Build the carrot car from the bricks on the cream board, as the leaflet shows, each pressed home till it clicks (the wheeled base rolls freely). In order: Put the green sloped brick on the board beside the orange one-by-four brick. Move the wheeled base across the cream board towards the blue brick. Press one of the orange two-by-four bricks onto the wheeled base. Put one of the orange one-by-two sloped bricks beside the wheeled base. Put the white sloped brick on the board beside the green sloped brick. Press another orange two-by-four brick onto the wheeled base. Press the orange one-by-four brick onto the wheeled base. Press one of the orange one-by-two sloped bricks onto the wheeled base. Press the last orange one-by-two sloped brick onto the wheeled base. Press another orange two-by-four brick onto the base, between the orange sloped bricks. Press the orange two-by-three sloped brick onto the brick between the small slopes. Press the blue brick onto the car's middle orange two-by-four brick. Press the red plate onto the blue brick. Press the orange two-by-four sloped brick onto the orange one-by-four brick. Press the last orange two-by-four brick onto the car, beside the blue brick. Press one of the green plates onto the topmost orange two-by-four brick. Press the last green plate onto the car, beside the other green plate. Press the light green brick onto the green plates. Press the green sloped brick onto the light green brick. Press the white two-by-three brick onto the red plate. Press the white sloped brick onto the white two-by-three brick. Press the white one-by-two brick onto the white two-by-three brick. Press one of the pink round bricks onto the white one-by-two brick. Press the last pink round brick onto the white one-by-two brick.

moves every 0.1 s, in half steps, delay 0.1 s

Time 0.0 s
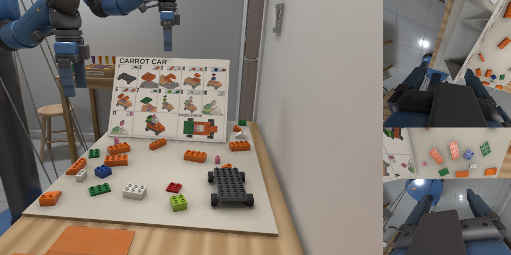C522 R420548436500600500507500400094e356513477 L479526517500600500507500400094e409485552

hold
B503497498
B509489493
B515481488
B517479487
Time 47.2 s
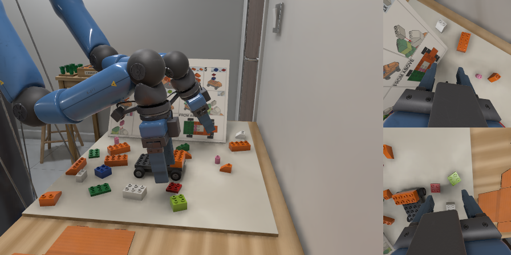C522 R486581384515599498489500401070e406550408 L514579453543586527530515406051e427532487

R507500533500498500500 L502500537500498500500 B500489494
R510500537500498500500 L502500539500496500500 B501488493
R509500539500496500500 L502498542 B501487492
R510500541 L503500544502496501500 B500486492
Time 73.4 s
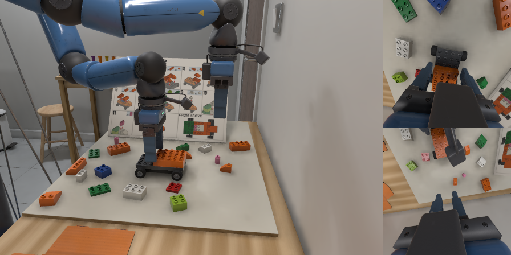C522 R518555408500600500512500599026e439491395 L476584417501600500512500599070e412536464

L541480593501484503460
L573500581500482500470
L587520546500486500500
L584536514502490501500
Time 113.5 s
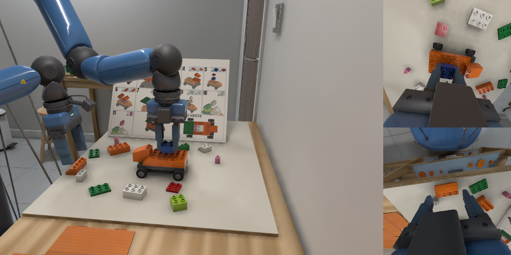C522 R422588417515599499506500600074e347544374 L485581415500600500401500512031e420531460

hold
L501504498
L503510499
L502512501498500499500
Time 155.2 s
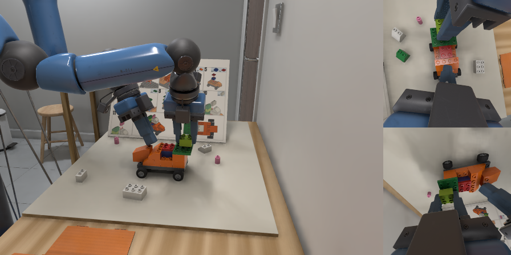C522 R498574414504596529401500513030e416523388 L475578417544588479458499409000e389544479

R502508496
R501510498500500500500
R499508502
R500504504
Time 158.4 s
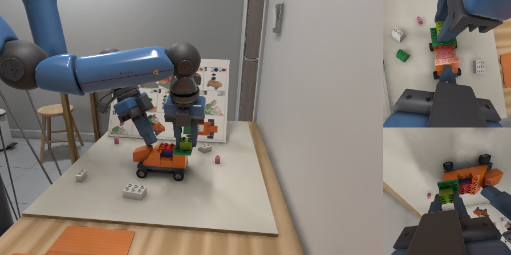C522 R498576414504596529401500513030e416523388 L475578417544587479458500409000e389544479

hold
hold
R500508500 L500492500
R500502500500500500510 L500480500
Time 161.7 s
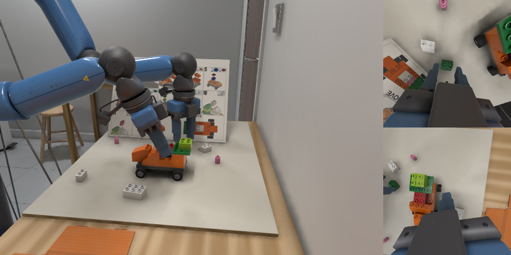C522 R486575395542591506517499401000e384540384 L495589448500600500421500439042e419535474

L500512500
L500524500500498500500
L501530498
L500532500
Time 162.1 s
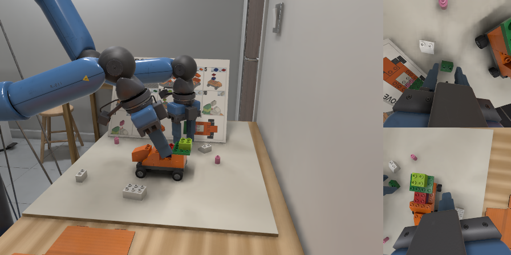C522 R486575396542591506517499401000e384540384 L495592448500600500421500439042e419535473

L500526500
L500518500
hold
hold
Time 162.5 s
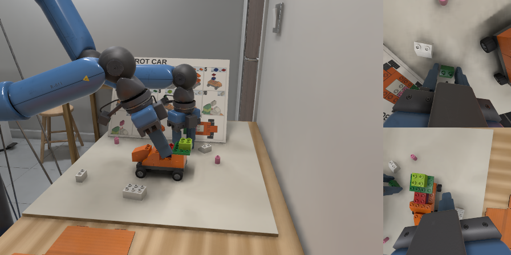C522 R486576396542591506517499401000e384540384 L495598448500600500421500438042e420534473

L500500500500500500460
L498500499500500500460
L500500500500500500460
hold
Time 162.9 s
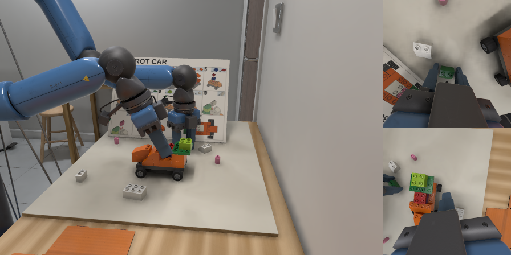C522 R486576396542591506517499401000e384540384 L495598448500600500421500438035e420534473

L500498500500500500469
hold
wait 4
R492498512 L499474497500506500500
R484494526 L499446493500514500500
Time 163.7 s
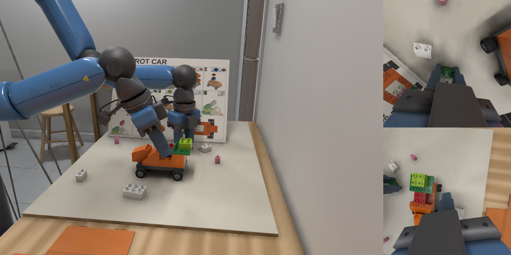C522 R486576396542591506517499401000e384540384 L495598448500600500421500438031e420534473

R477492536501500498500 L499430482500536500500
R472492542502500496500 L500428471500560500500
R470494546502500496500 L499436462500574500500
R471494549502500495500 L499446458499582502500
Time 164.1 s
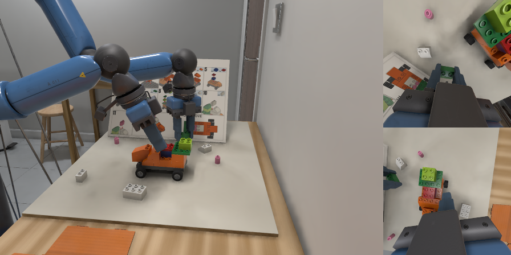C522 R482574403543590506517499401000e380541385 L495584444500600500408500462031e421534472

R476498544502500495500 L502456457499584502500
R478502538502500496500 L502464457500584500500
R483506527502500496500 L500468456500584500500
R488510517 L500472456500584500500
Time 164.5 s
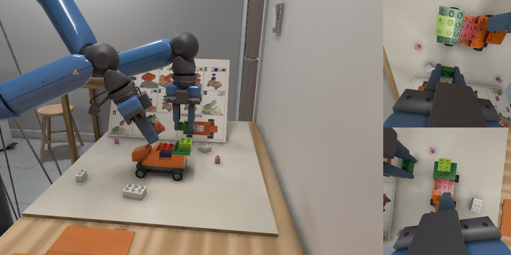C522 R476574412546588507516500401000e375543386 L496574435500600500403500523031e424531467

R494508508 L500476456500584500500
L499480458500584500500
L501484459498584499500
L501488459498584499500
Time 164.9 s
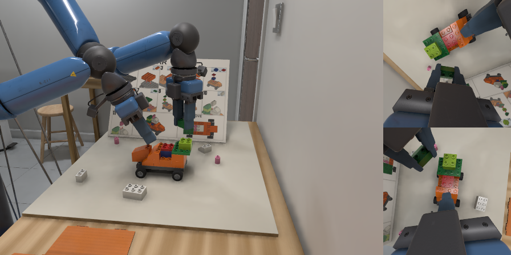C522 R475575415547588508516500401000e373543386 L495569425500600500436499577031e427528462

L501494459500584500500
L498502460500580500500
L500512467498562499500
L501522478498542499500
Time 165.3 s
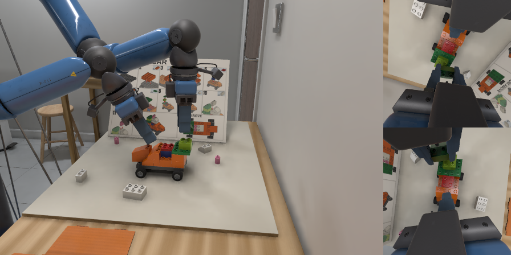C522 R475575415547588508516500401000e373543386 L496567416500600500493500600031e429524457

L500514491500522500500
hold
L500500500
hold
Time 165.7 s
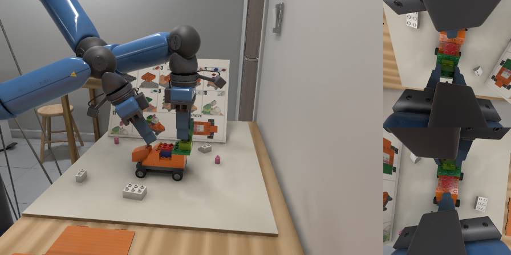C522 R475575415547588508516500401000e373543386 L496570413500600500514500599031e429524456

hold
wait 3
R497498501
hold
hold
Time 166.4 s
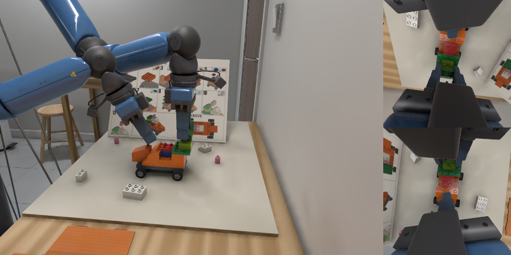C522 R475575415547588508516500401000e373543386 L496571413500600500513500599031e429524456

hold
R497508501500498500500
R495514502
R496516500
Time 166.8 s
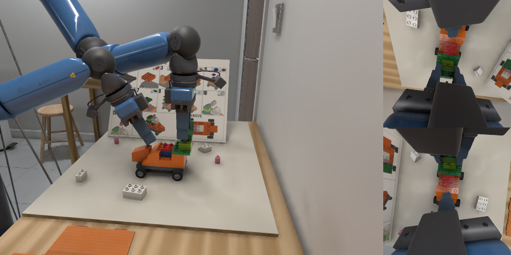C522 R474576415547588508517500401000e373543386 L496571413500600500513500599031e429524456

R499512502
R500506500
hold
hold
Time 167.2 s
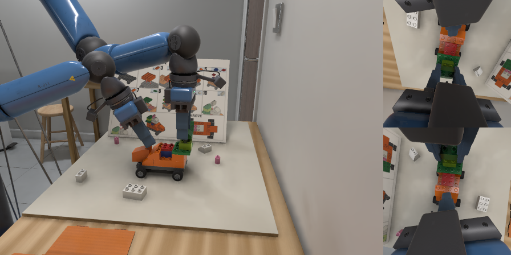C522 R474578415547588508517500402000e372543386 L496570413500600500513500599031e429524456

L498504504
R499504502500500500500 L497508503
L498512504
R497504501 L500512500
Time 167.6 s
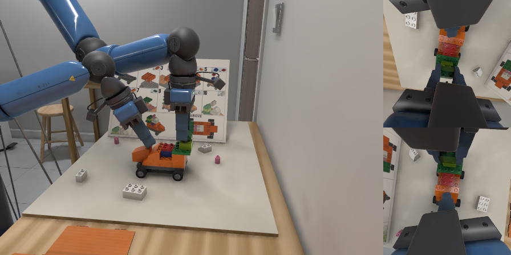C522 R474578415548588508517500401000e372543386 L495572414500600500513500599031e429524456

L499508497
L501504494
L500508496
L501510498
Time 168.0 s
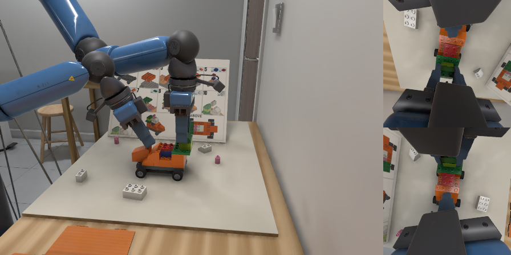C522 R474578415548588508517500401000e372543386 L495573414500600500513500599031e429524456

L500516500500500500500
L500520500
hold
hold
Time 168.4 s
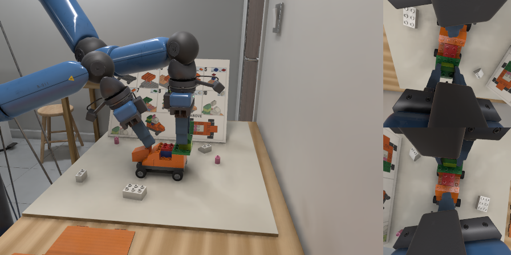C522 R474578415548587508517500402000e372543386 L495574414500600500513500599031e428524456

R500490500 L500508500
R501478498 L500502500500500500510
R503482499 L500500500500500500507
hold
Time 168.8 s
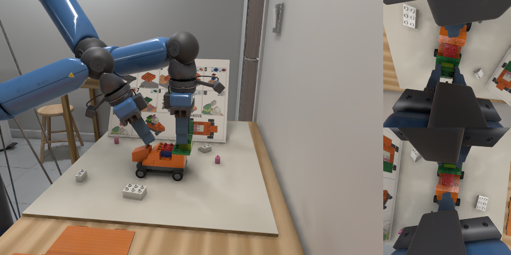C522 R474575415547588508517500402000e372543386 L495574413500600500513500599031e428524456

hold
R498496499500500500540 L497494501
R499492493501502503540 L500472500
R498488484501506507540 L501452503500496500500
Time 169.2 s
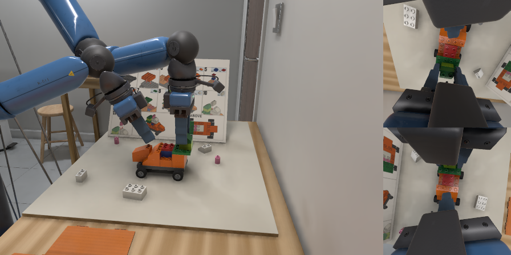C522 R474575415547588508517500401000e372543386 L495573414500600500513500599038e428525456

R496490474502510514539 L509454515500470500500
R494496464502514519500 L515470531500442500500
R493504457503516523500 L519484540500426500500
R494510451502518525500 L521496540499420502504
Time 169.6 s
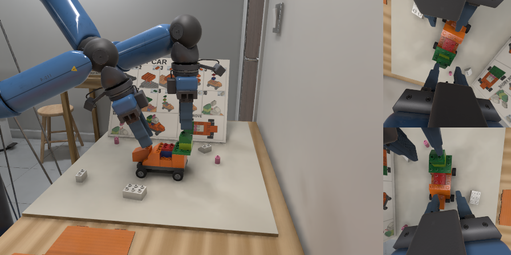C522 R473573408537593506508503400042e376542386 L497564418500600500483500599038e430524457

R492516446501522527500 L521502540500418500500
R491520443500524529500 L519506540500418500500
R492524446500522529500 L519510541500420500500
R492526450499520526500 L520514542500420500500
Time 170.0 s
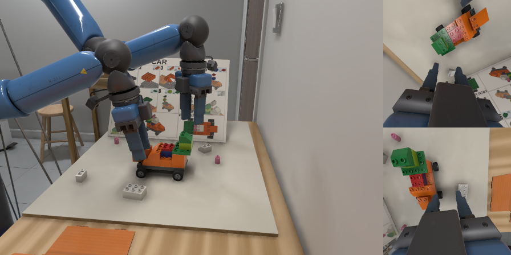C522 R471577397518598503491505400042e383541385 L502565427500600500429500570042e432524461

R493530457497518521500 L519516541500420500500
R494532464497514516500 L519518541500418500500
R496530474499510513500 L519522541500418500500
R497528483499508508500 L519528540500420500500
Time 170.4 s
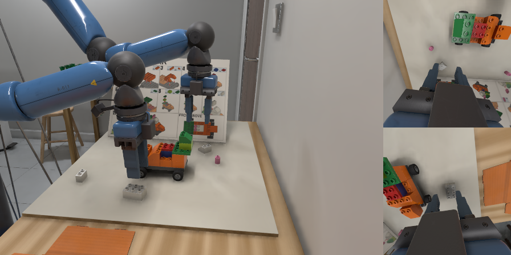C522 R470584388503600501479501402042e389539383 L506569436500600500401500516042e433524465

R498524490498504504500 L521536540500420500500
R498518495499502502500 L519542540500422500500
R498510499 L517552536500432500500
L513560530500444500500
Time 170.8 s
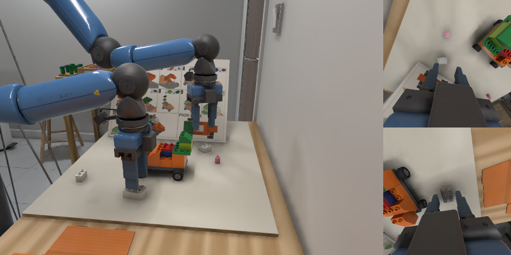C522 R469589386500600500476500403042e390539383 L511578445500600499409500458042e435524469

L507554519500464500500
R500500500 L503542508501482498500
L501524503
hold
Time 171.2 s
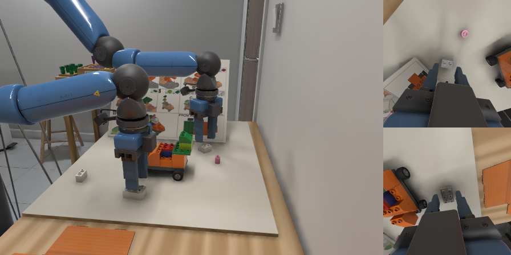C522 R469589386500600500476500403042e390539383 L512589448500600500422500438042e436524471

hold
hold
R500512500
R500524500
R497532501
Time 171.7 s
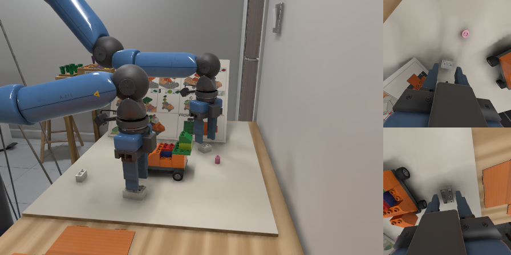C522 R469590386500600500476500403042e390539383 L512589448500600500421500438042e435524471

R500530500
R500524500
R500516500
R499510502
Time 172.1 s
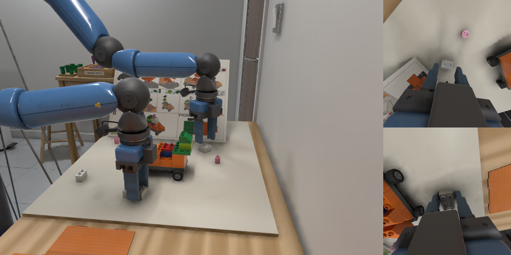C522 R469596386500600500476500403042e390539383 L512589448500600500421500438042e435524471

hold
hold
R498498499500500500460
R498498499500500500460
R500500500500500500460
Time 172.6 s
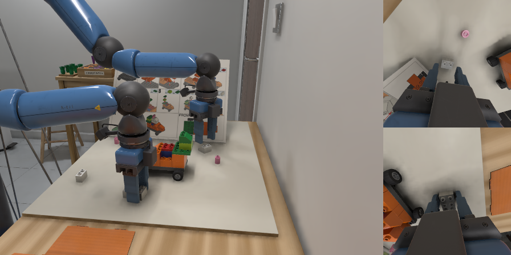C522 R469598386500600500476500403042e389539383 L512589448500600500421500438042e435524471

R500500500
R500500500499500502469
hold
hold
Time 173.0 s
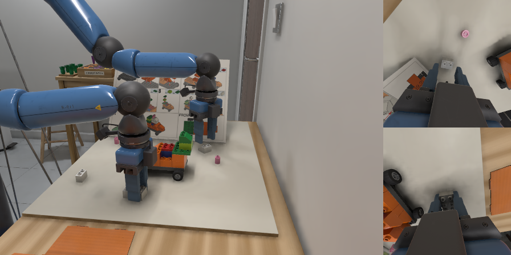C522 R469598386499600500476500403031e390539383 L512589448500600500421500438042e435524471

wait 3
R501472503
R505444509
R516422527500498500500
R527414547500494500500
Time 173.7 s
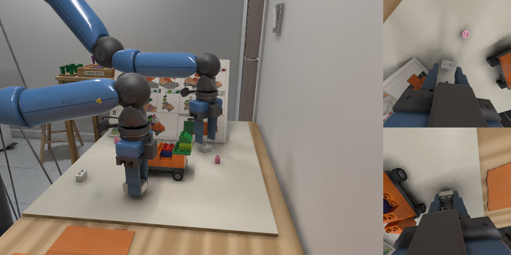C522 R470592387500600500476500403031e390538383 L512589448500600500421500438042e435524471

R538418570500490500500
R546432587500490500500
R549456590500490500500
R544480582502490501500
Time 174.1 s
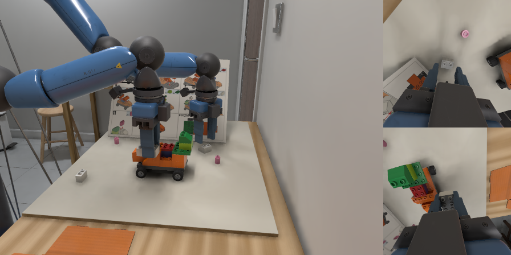C522 R478574401500600499482499402031e401533389 L512589448500600500421500438042e435524471

R531504558503492499500
R518520532501496498500
R508518512
R501506503
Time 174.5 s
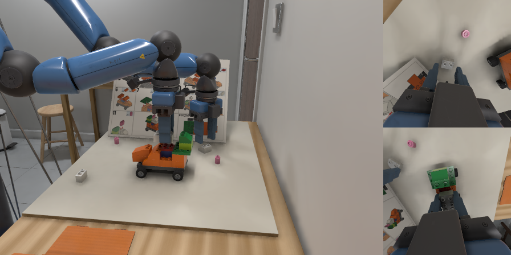C522 R485574414500600500487500401031e409528395 L512589448500600500421500438042e435524471

hold
hold
R500504500 L501512498
R500510500 L501526498501502503500
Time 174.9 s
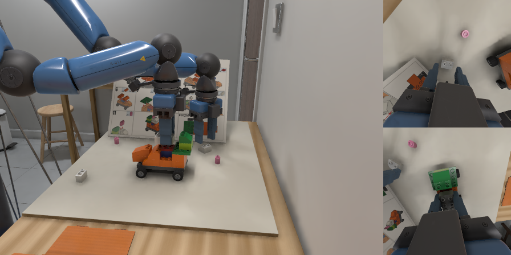C522 R485575415500600500487500401031e408528395 L512589448500600500421500438042e435524471

R499512497 L501530498
R498510499 L500530500500502500500
R501506503 L498526499
R499504506 L498516499
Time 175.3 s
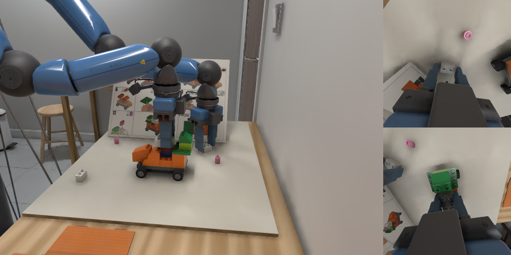C522 R485577414500600500487500401031e408528395 L512595448499600500421499439042e437522470

R499508506 L500508500
R499512502
R499516502502500501500
R498520499
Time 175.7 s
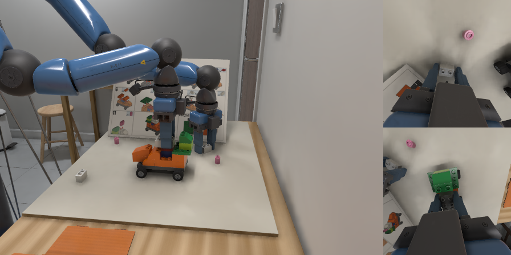C522 R485578415500600499487499401031e408528395 L512598448499600500420500439042e438522470

R498516499 L502500501
hold
hold
hold
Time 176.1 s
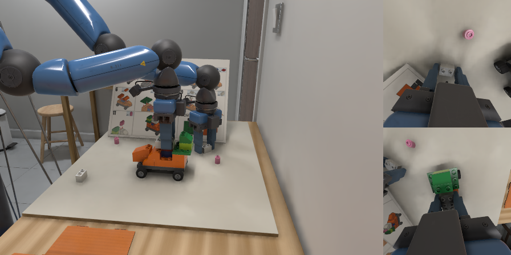C522 R485578415500600500487500401031e409528395 L512598448500600500420500439042e438522470

hold
hold
L504502500
hold
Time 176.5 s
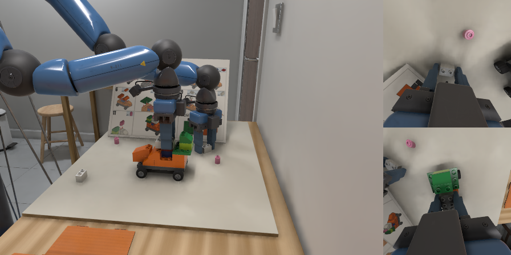C522 R485578415500600500487500401031e409528395 L512598448500600500420500439042e438522470

hold
hold
hold
R498508499
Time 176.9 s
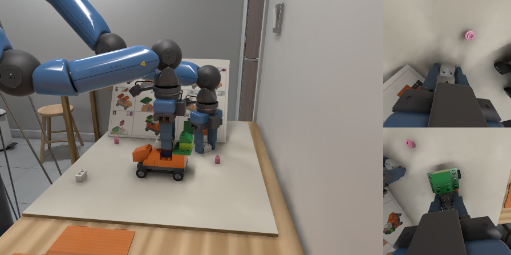C522 R485578415500600500487500401031e409528395 L512598448500600500420500439042e438522470

R498502499500500500510 L503500499500500500460
R498500499500500500507 L503500499500500500460
L500500500500500500460
hold
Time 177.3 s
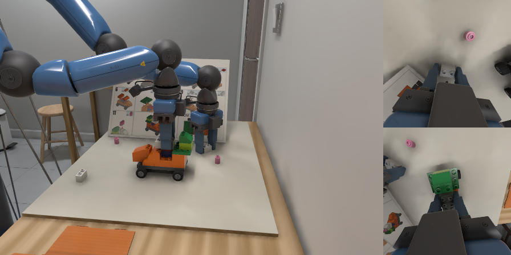C522 R485579415500600500487500401039e408528395 L513598448499600500420500439042e438522470

L497498501500500500463
hold
R500496500 L500500500
R500476500
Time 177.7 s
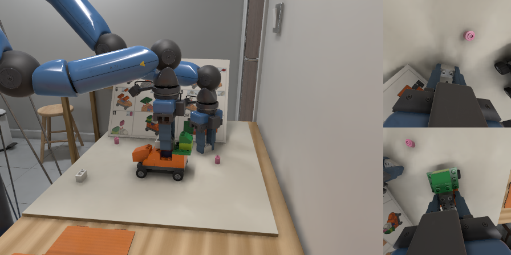C522 R485578415500600500487500401038e408528394 L513598448499600500420500439031e438522470

R496456500 L500496500
R468456494503498493500 L494472499499498497500
R437470489505498485500 L486446498500494496500
R417488484503498484500 L468434492497486492500
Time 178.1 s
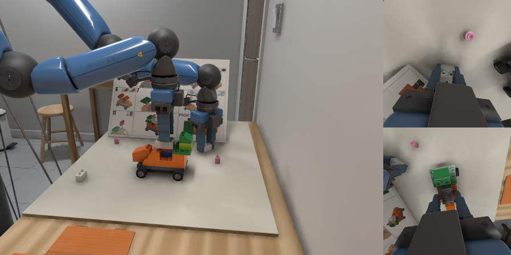C522 R483571414503600501488501401038e405530394 L513596448500600500421500439031e436523470

R410502481502498486500 L450432488494480489500
R404514479502500490504 L431436478492470488500
R395522479502500496500 L417438460490458489500
R392530477500498504500 L412444438489448495500
